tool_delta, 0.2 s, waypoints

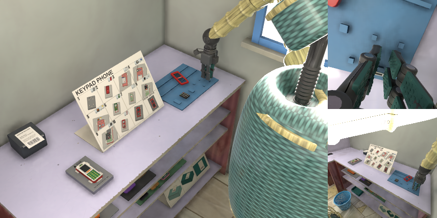R 243 1217 1702, -1 100 0, 63 0 77, 15. Camera 1264, 1 65 76, 100 -1 0

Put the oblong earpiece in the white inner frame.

R501480483500500500496
